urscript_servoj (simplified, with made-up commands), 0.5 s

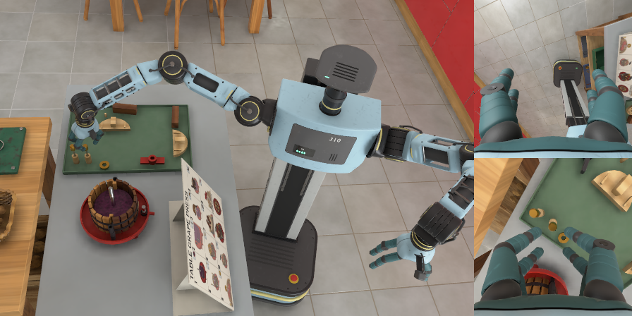R joints 47 113 -83 65 -72 65 -13, 143 -783 148, -11 -17 -98, -82 58 0, 32, tips 19 -24 131, 19 24 131, -19 24 131, -19 -24 131. L joints 141 37 -123 81 127 -98 125, 489 228 413, 0 0 -100, 0 -100 0, 112, tips 19 66 131, 19 -66 131, -19 -66 131, -19 66 131. Torso joints 735. Base. Camera 1073 -200 1453, -61 -3 -79, -19 97 11
right: servoj([0.8276, 1.9729, -1.4432, 1.1287, -1.2636, 1.1424, -0.2275])
right: rq_move(182)
right: set_thumb([0.019, -0.024, 0.131])
right: set_index([0.019, 0.024, 0.131])
right: set_middle([-0.019, 0.024, 0.131])
right: set_ring([-0.019, -0.024, 0.131])
left: servoj([2.4530, 0.6490, -2.1432, 1.4158, 2.2239, -1.7127, 2.1826])
left: rq_move(0)
left: set_thumb([0.019, 0.066, 0.131])
left: set_index([0.019, -0.066, 0.131])
left: set_middle([-0.019, -0.066, 0.131])
left: set_ring([-0.019, 0.066, 0.131])
set_torso([0.735])
set_base([0.000, 0.000, 0.0000])

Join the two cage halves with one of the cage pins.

right: servoj([0.8619, 1.8958, -1.5642, 1.0891, -1.2492, 1.0542, -0.2267])
left: servoj([2.4532, 0.6497, -2.1433, 1.4173, 2.2236, -1.7121, 2.1832])
set_base([0.000, 0.000, -0.0001])
